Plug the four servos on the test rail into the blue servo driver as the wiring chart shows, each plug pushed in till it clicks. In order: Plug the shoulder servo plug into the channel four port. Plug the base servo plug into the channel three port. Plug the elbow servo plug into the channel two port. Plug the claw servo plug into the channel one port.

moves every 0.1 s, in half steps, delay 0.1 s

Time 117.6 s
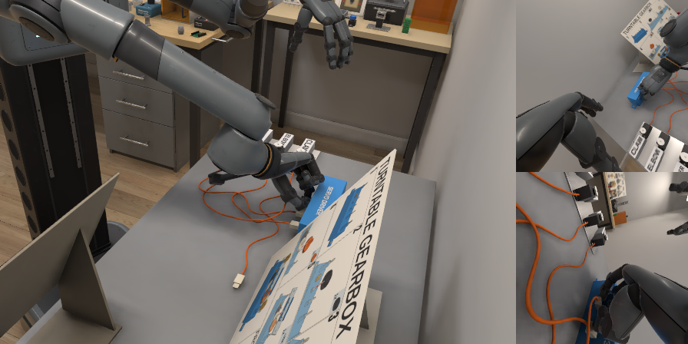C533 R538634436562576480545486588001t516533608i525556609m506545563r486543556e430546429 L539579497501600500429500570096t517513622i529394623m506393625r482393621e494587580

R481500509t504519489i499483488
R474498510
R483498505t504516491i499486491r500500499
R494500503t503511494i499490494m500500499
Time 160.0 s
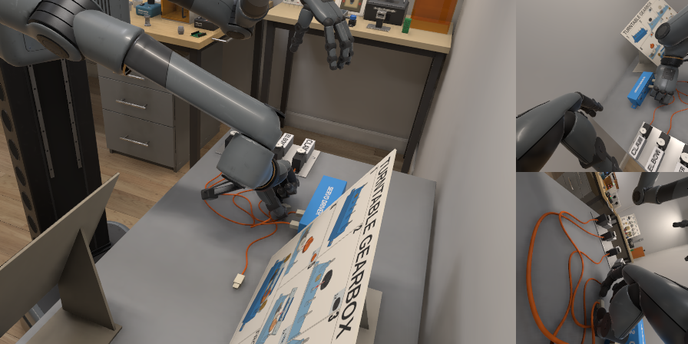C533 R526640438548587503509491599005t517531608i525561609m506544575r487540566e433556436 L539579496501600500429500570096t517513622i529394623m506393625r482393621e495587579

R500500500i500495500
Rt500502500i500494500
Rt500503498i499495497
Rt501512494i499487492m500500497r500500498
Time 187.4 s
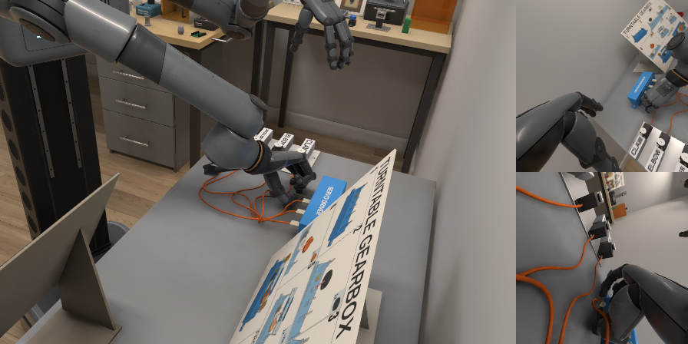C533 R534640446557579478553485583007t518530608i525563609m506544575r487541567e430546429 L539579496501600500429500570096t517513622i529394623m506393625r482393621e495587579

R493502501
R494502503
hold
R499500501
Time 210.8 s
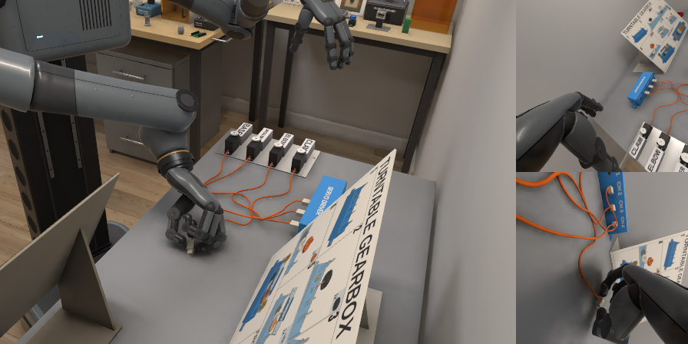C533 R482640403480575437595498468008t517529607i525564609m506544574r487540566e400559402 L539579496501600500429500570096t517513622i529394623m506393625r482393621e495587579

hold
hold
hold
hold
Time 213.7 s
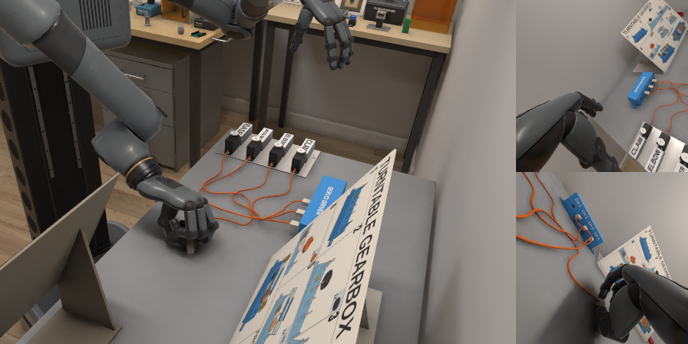C533 R483640405520586454591466475002t517532608i525558609m506544574r487540566e411529410 L539579496501600500429500570096t517513622i529394623m506393625r482393621e495587579

Rt503514492i499488491m500500497r500500497
Rt502512495i499490494
Rt502508498i499491496m500500497r500500497
Rm500500497r500500497
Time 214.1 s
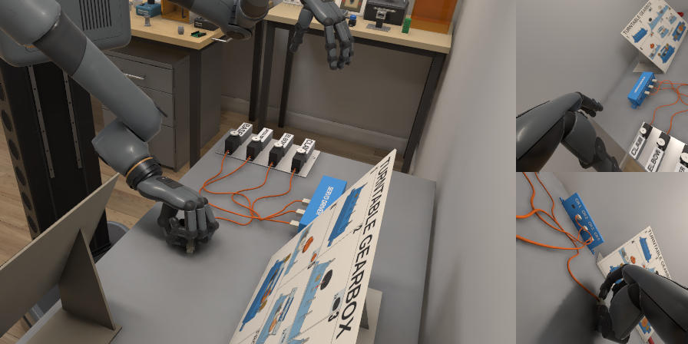C533 R483640405520586454590466475000t517534607i525557609m506544571r487540563e411529410 L539579496501600500429500570096t517513622i529394623m506393625r482393621e495587579

Rt502508497i499491495m500500497r500500497
Rm500500497r500500497
hold
Rm500500497r500501497
hold
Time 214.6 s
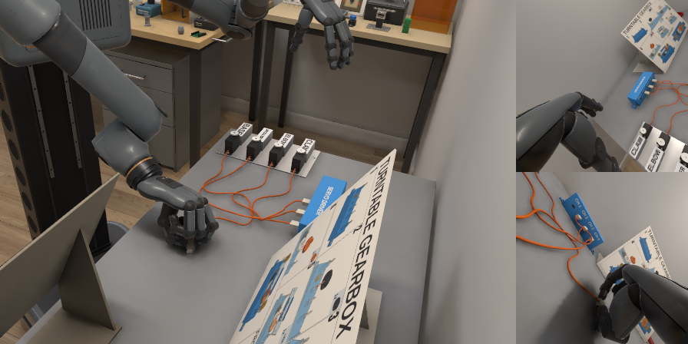C533 R483640405520586454590466475000t517534607i525557609m506544567r487541559e411529410 L539579496501600500429500570096t517513622i529394623m506393625r482393621e495587579

hold
Rm500501498r500501499
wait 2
Rt501504498i500495497
Rt500501500i500499500m500499501
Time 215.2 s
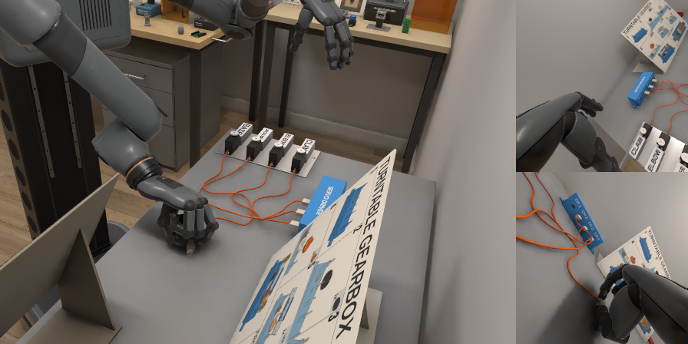C533 R483640405520586454590466475001t517534607i525557609m506545564r487542557e411529410 L539579496501600500429500570096t517513622i529394623m506393625r482393621e495587579

Rt500499500i500501500
Rt500498500i500502500
Rt500497500i500502500
Ri500502500
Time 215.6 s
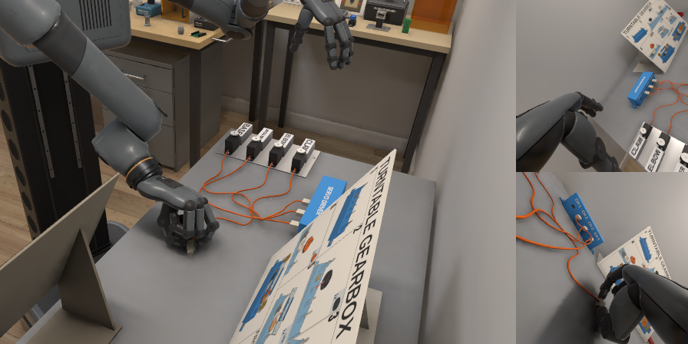C533 R483640405520586454590466475004t516531607i525559610m506544565r487542557e411529410 L539579496501600500429500570096t517513622i529394623m506393625r482393621e495587579

Ri500503500m500500501r500499501
Rt500501500m500500504r500499505
Rt501501500m500500504r500499504
hold
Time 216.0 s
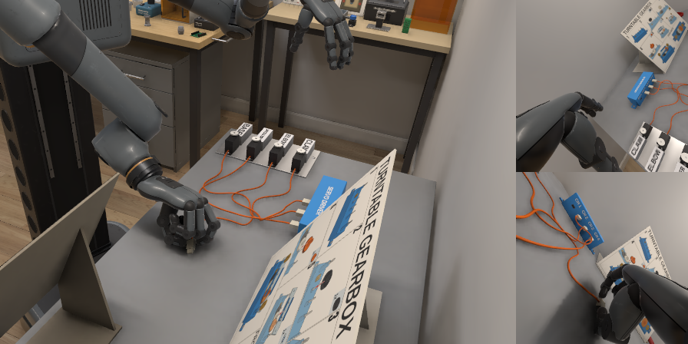C533 R483640405520586454590466475005t516531607i525562610m506544568r487541561e411529410 L539579496501600500429500570096t517513622i529394623m506393625r482393621e495587579

hold
R500498503
hold
R500498503m500500502r500500502
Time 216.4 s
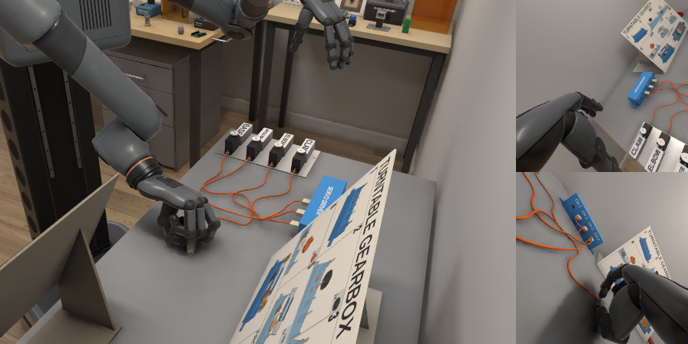C533 R483640405520586454590466475005t517531607i525562610m506544569r487541561e411529410 L539579496501600500429500570096t517513622i529394623m506393625r482393621e495587579

Rm500500504r500499503
Rm500500504r500500504
Ri500500499m500500503r500500503
Rm500500502r500500502
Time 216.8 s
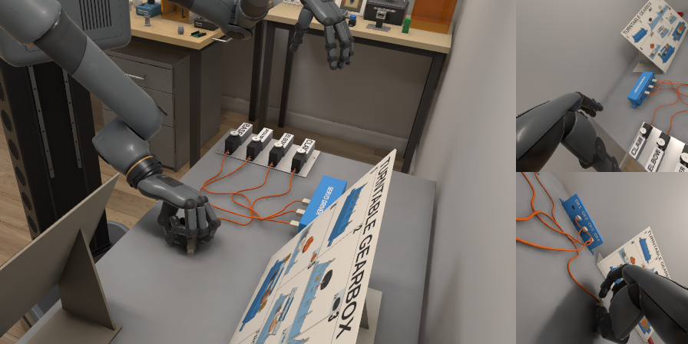C533 R483640405520586454590466475005t517531607i525562609m506544574r487540566e411529410 L539579496501600500429500570096t517513622i529394623m506393625r482393621e495587579

hold
Rt500504500i499495500m500500501r500500501
hold
Rt500504500i499495500
Rt501502499i500497498
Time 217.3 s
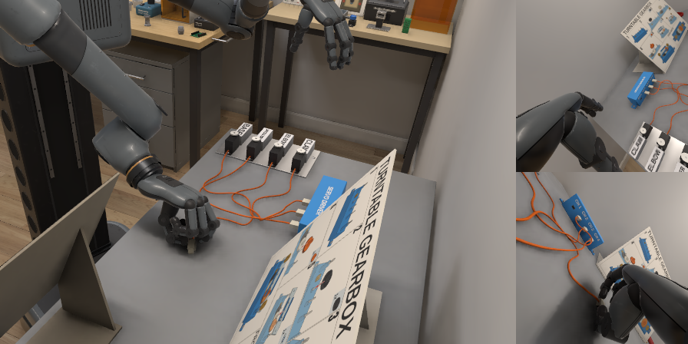C533 R483640405520586454590466475001t517534608i525558609m506543575r487540566e411529410 L539579496501600500429500570096t517513622i529394623m506393625r482393621e495587579

Rt502510495i499491494m500500497r500500498
Rt503517490i499485489r500500497
Rt504519488i499483488m500500497r500500497
Rt504521488i498482488m500500497r500500497
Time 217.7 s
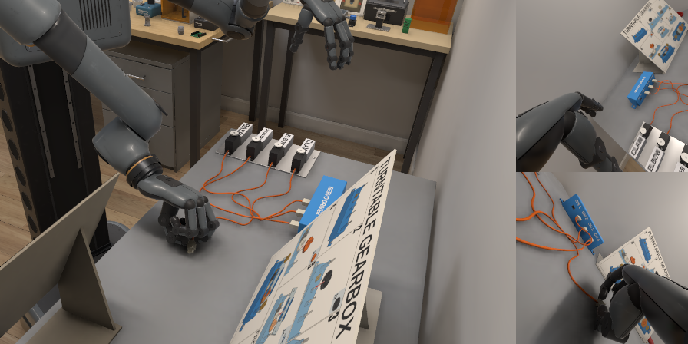C533 R483640405520586454590466475000t516534608i525557608m506544572r487540564e411529410 L539579496501600500429500570096t517513622i529394623m506393625r482393621e495587579

Rm500500497r500500497
Rm500500497r500500497
Rt505521487m500500497r500500497
hold
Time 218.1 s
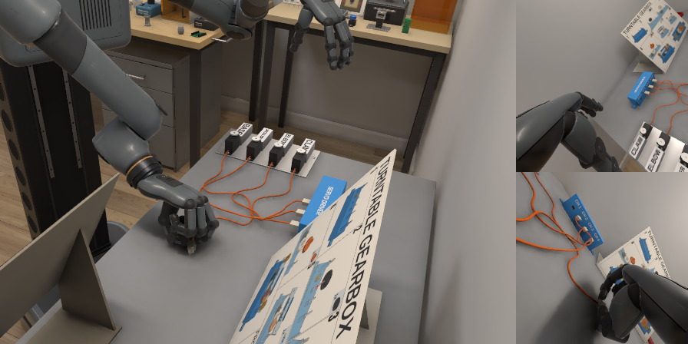C533 R483640405520586454590466475000t516534608i525557609m506544568r487540560e411529410 L539579496501600500429500570096t517513622i529394623m506393625r482393621e495587579

Rm500500497r500501498
hold
hold
R500488500498498507500m500501498r500501498
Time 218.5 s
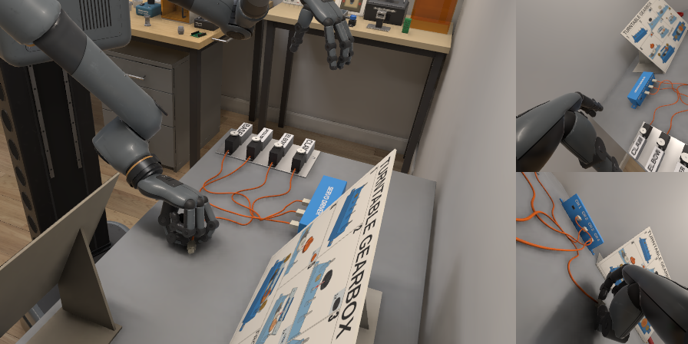C533 R483640405520586454590466475000t516534608i525557609m506544565r487541558e411529410 L539579496501600500429500570096t517513622i529394623m506393625r482393621e495587579

R501476504500496514500
R507464516498488518500
R512456527498480521500
R517460542498474518500
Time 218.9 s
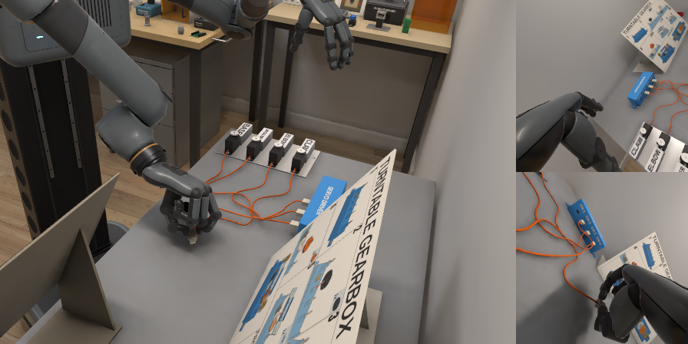C533 R484633408513588454596477484000t516534608i525557609m506545563r486542556e412519414 L539579496501600500429500570096t517513622i529394623m506393625r482393621e495587579

R525468553498468513500
R528474556498466510500
R531478556498466507500
R532484555497466506500e505494509
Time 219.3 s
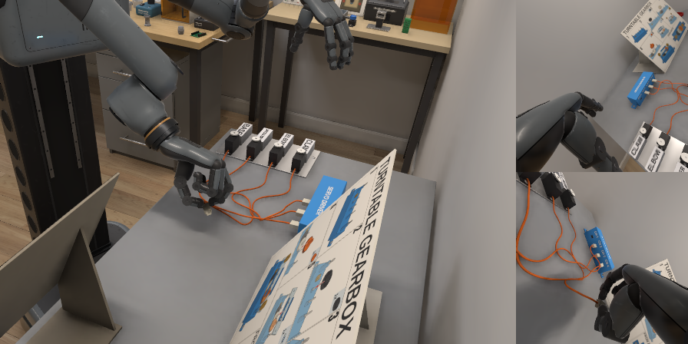C533 R490627420517588456599485508000t516534608i525557609m506545563r486542556e413512420 L539579496501600500429500570096t517513622i529394623m506393625r482393621e495587579

R536488554497464506500e504502502
R538492552498464504500e504510499
R539494551497464503500e506518495
R541498552497464503500e509520495
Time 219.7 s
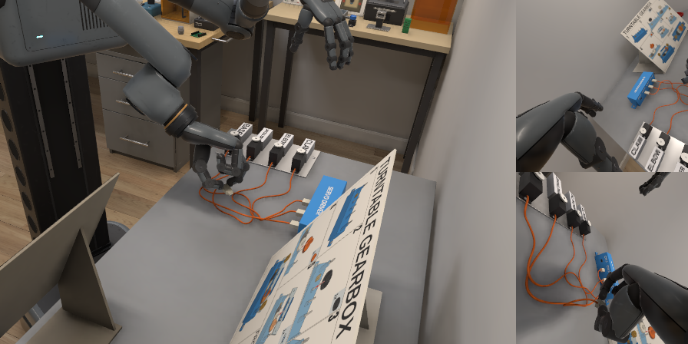C533 R500625433527587459592490538000t516534608i525557609m506545563r486542556e415514420 L539579496501600500429500570096t517513622i529394623m506393625r482393621e495587579

R542500548497466503500e518518508
R547502544497464503500e529510528
R551506543497464503500
R554510537494466503500
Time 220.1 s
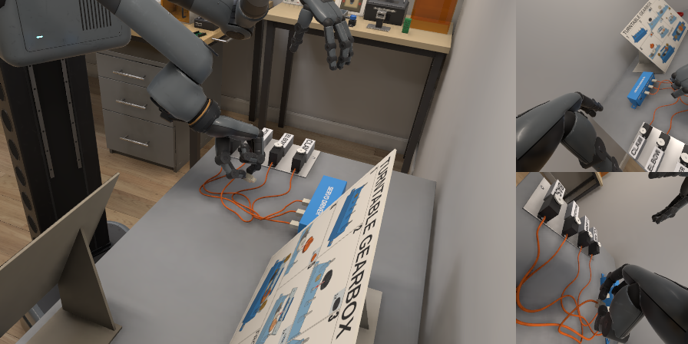C533 R511626443534587465579493561000t516534608i525557609m506545563r486542556e421516426 L539579496501600500429500570096t517513622i529394623m506393625r482393621e495587579

R557514534494466503500
R558516530496466501500
R559516525497468503500
R555518512497476503500
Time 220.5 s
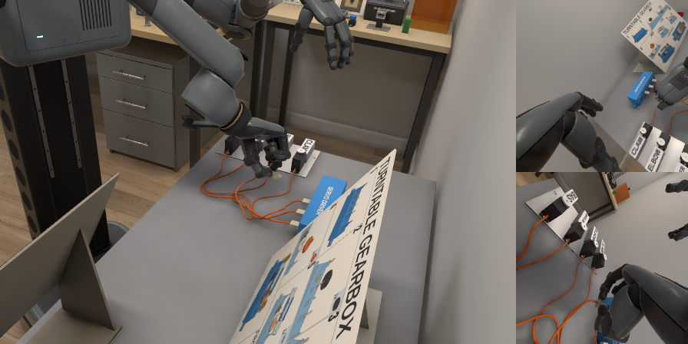C533 R522629449540587470564497577000t516534608i525557609m506545563r486542556e430522437 L539579496501600500429500570096t517513622i529394623m506393625r482393621e495587579

R551520502497486500500t506522486i499482489r500501500
R544518492499494499500
R536516486
R527514485
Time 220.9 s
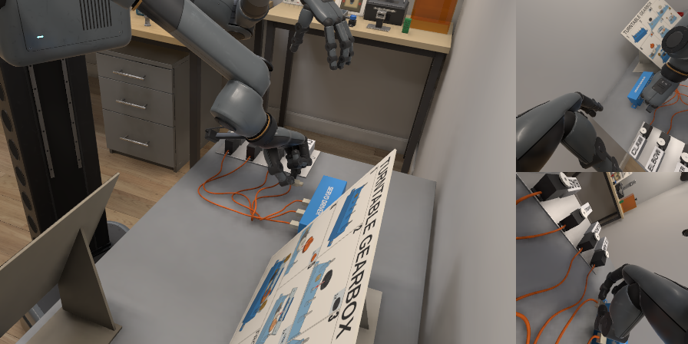C533 R532633448541587472558498581000t517535608i525558610m506545563r486543556e435532443 L539579496501600500429500570096t517513622i529394623m506393625r482393621e495587579

R519510491i499481486
R511504495
hold
hold
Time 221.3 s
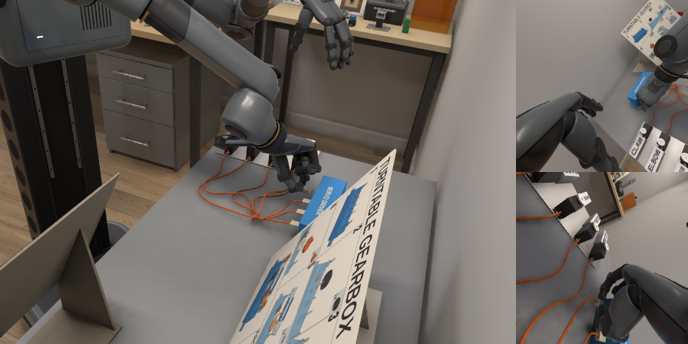C533 R535634447542587472558498581000t517535608i525558610m506545563r486543556e436536445 L539579496501600500429500570096t517513622i529394623m506393625r482393621e495587579

R497500500
hold
R500500500
hold
hold
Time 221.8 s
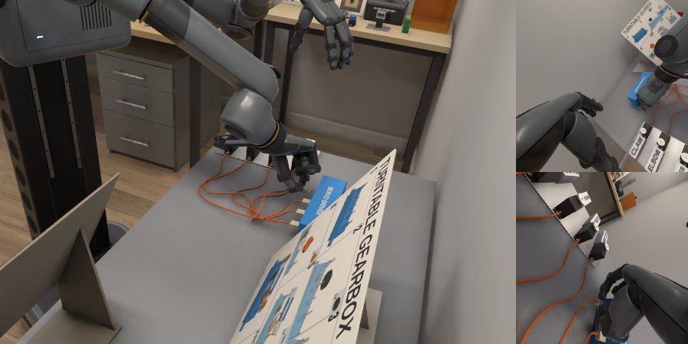C533 R535634447542587472558498581000t517535608i525558610m506545563r486543556e436536445 L539579496501600500429500570096t517513622i529394623m506393625r482393621e495587579

R509500497503494500500e499516493
R514500492507490502500e498532483
R515498489507492502500
R509498492
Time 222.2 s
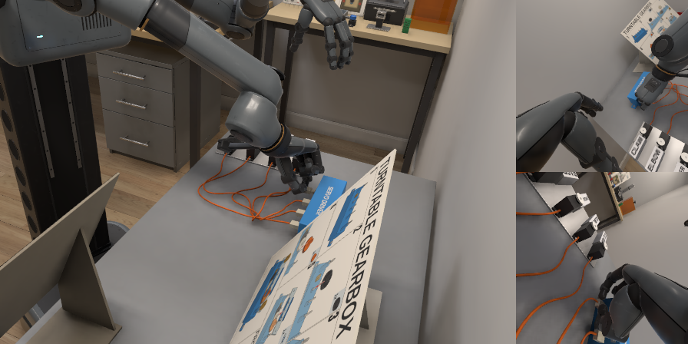C533 R538634445542588478554496584000t517535608i525558610m506545563r486543556e436541442 L539579496501600500429500570096t517513622i529394623m506393625r482393621e495587579

R504500499501498499500
hold
hold
hold
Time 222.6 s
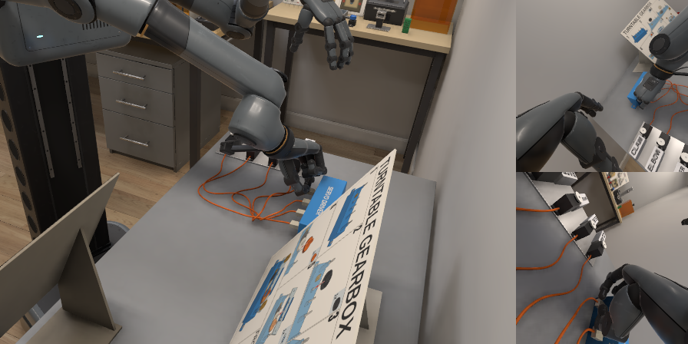C533 R538634446543588478553495585000t517535608i525558610m506545563r486543556e436542442 L539579496501600500429500570096t517513622i529394623m506393625r482393621e495587579

hold
R501498499t505518488
R503498497t504514491i499485490m500501499r500500499
R506500497t503510494i499489493
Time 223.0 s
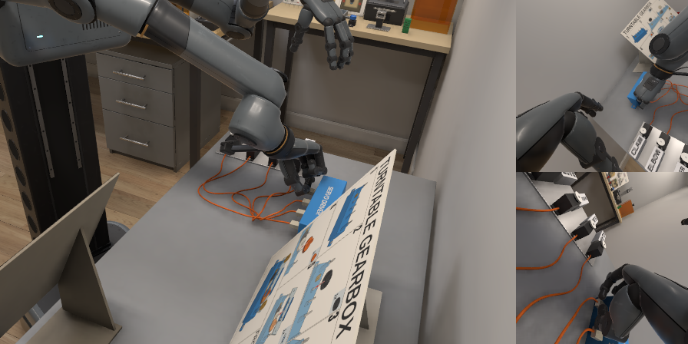C533 R538634445543588478553495584000t517535608i525558610m506545563r486543556e436542442 L539579497501600500429500570096t517513622i529394623m506393625r482393621e495587579

Rt503511493i499488492
R504500496t503514492i499486491
Rt504516491i499485490r500500501
Rt504518490i499483489m500499501
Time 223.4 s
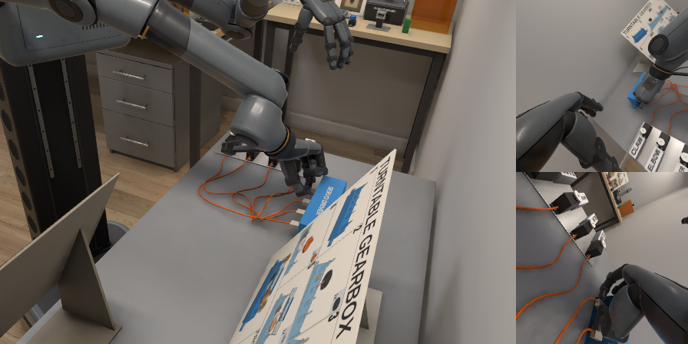C533 R539634445543588479553495585000t517535607i525558610m506546563r486543556e436543443 L539579497501600500429500570096t517513622i529394623m506393625r482393621e495587579

R502498496t505520488i499481487
Rt505521488i499481486
hold
hold
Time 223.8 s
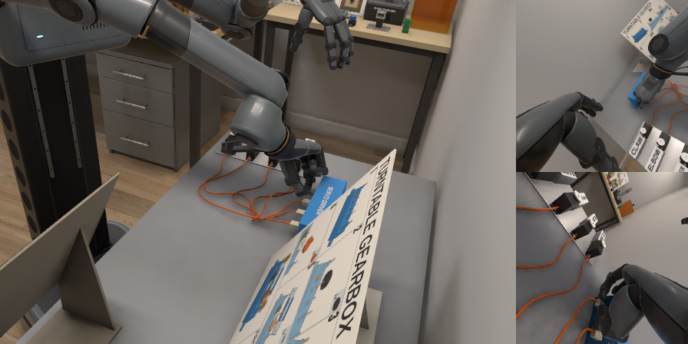C533 R539634445543588479553495585000t517535608i525558610m506545563r486543556e436543443 L539579497501600500429500570096t517513622i529394623m506393625r482393621e495587579

R506500495497498500500
R509500492
R512498492496498498500
R510500490496498498500
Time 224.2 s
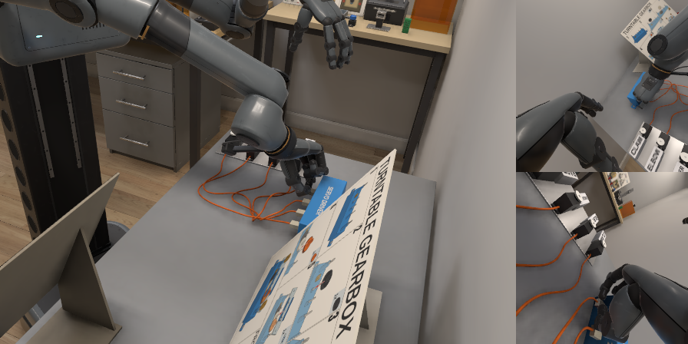C533 R539634445543587478551496586000t518535608i525558610m506545563r486543556e436544444 L539579497501600500429501570096t517513622i529394623m506393625r482393621e495587579

R510500490497498497500
R510500490502500496500
R512500489503500494500
R512500489503500494500
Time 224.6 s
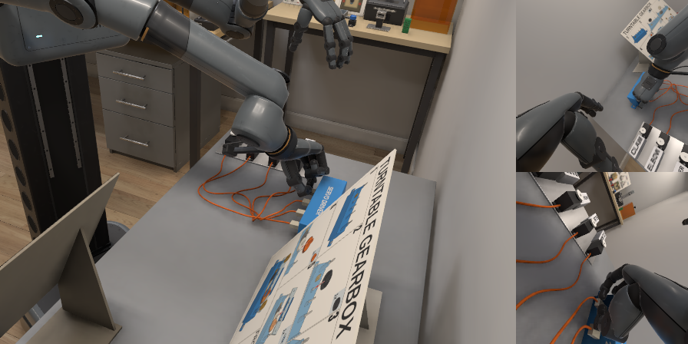C533 R540634445545587480550494586000t518535608i525558609m506545563r486543556e436545443 L538579497501600500429501570096t517513622i529394623m506393625r482393621e495587579

R512502489502502496500
hold
R513500491496502498500
hold
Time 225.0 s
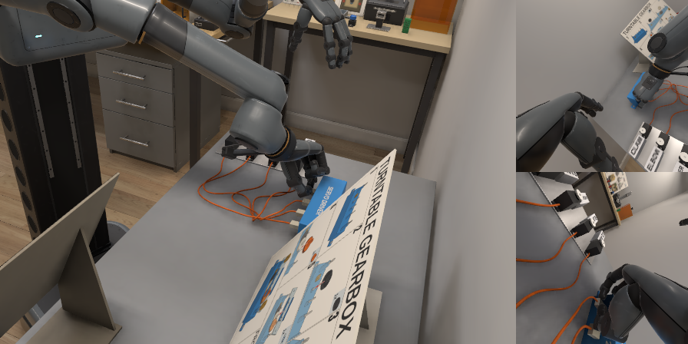C533 R540634445546586479551494586000t518535608i525558609m506545563r486543556e436545442 L538579497501600500429501570096t517513622i529394623m506393625r482393621e495587579

R513500491
hold
R510500490
hold
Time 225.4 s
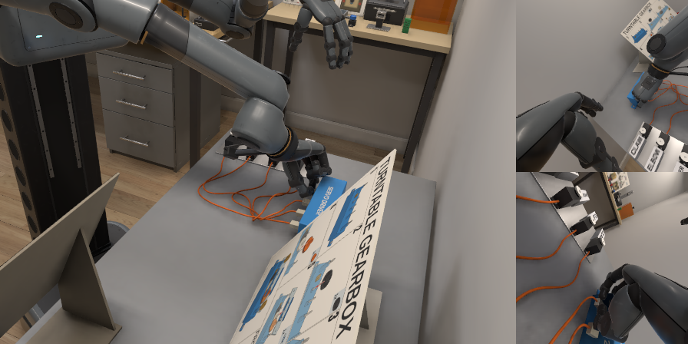C533 R541634444546586479551494586000t518534608i525558609m506545563r486543556e436546443 L538579497501600500429501570096t517513622i529394623m506393625r482393621e495587579

hold
Rt503521488
hold
R513500491499502496500
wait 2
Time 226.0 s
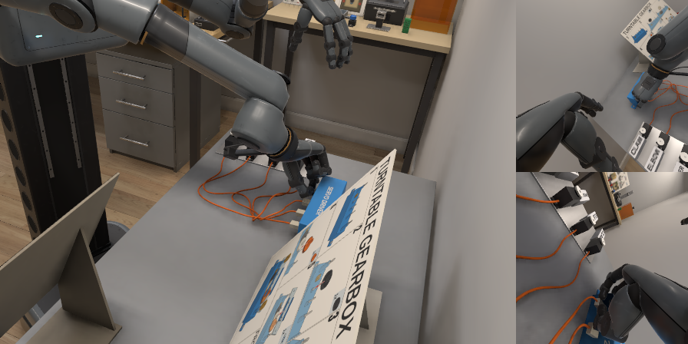C533 R541634444547585479551493586000t518534608i525557609m506545563r486543556e436546442 L538579497501600500429501570096t517513622i529394623m506393625r482393621e495587579

hold
R507500493
R503498497
R500498500499500499500
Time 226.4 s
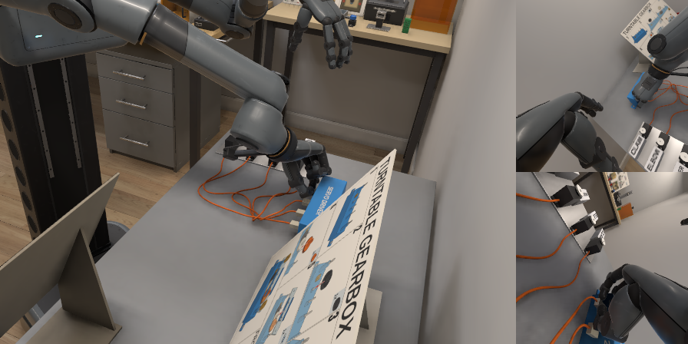C533 R541634444547585478551493586000t518534608i525557609m506545563r486543556e436545442 L539579497501600500429500570096t517513622i529394623m506393625r482393621e495587579

R499498501
hold
hold
R497500503
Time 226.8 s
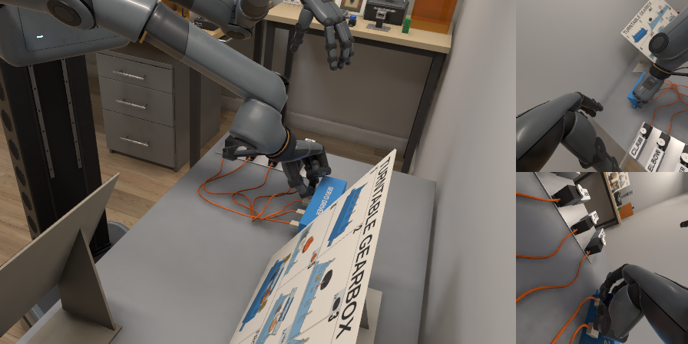C533 R541634444548585478551494586000t518534608i525557609m506545563r486543556e435544441 L539579496501600500429500570096t517513622i529394623m506393625r482393621e495587579

hold
R497500506
hold
R497500503
hold
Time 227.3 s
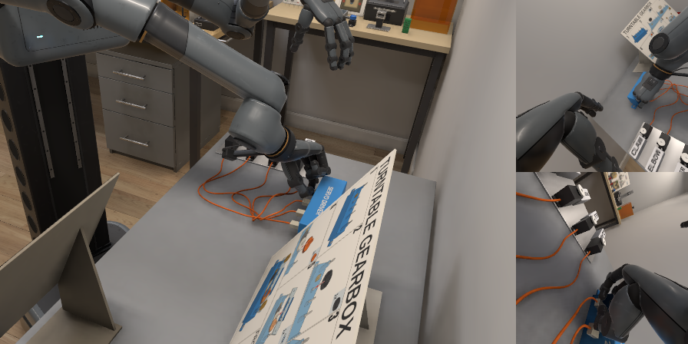C533 R540634444548585478551494586000t517535608i525557609m506545563r486543556e435544441 L539579496501600500429500570096t517513622i529394623m506393625r482393621e495587579

Rt503516491i499485490
R498498504t501506497i500495497
Rt500499500i500501500
Rt500498500
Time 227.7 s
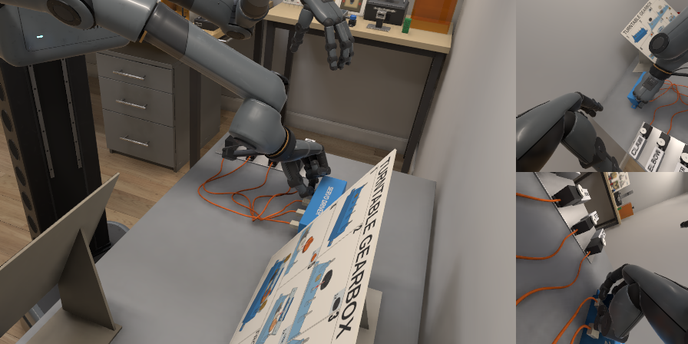C533 R540634445548585478551494586000t517534608i525557609m506545563r486543556e435544441 L539579496501600500429500570096t517513622i529394623m506393625r482393621e495587579

Rt500498500i500503500
Rt500497500i500503500
Rt500496500i500504500
Rt500498500m500499502r500499502
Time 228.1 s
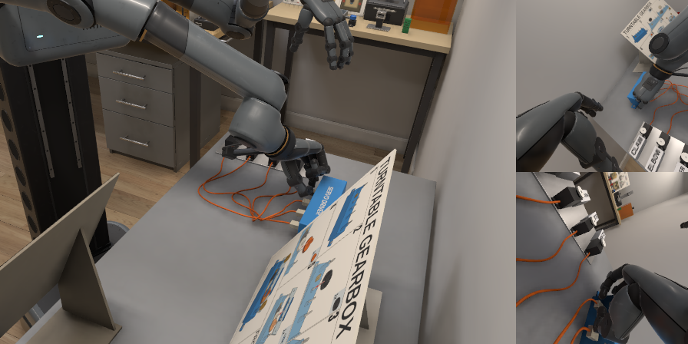C533 R540634445548585478551494586006t517530608i525561609m506545563r486543556e435544441 L539579497501600500429500570096t517513622i529394623m506393625r482393621e495587579

R499498499m500500506r500498506
R494486503m500499507r500497507
R487470504m500499507r500499506
R470454500t500501499m500500505r500500504e489432488
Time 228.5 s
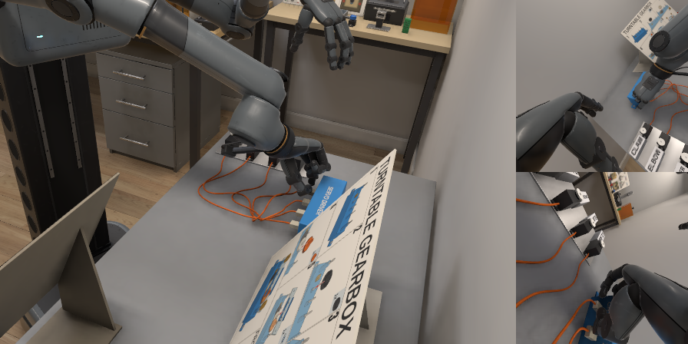C533 R538630446548585478551494586006t517530608i525562609m506543572r487540564e435539440 L539579496501600500429500570096t517513622i529394623m506393625r482393621e495587579

R449444495m500501504r500500503e477410481
R434442488e462408465
R425442488m500500501e451414456
R428448488
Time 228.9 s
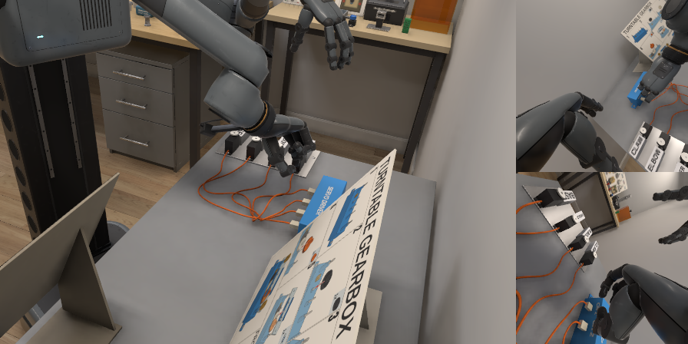C533 R524617443549584477551494586006t517531607i525562609m506544575r487540566e427520433 L539579496501600500429500570096t517513622i529394623m506393625r482393621e495587579

R438456489
R455468493
R475482496
R490494498
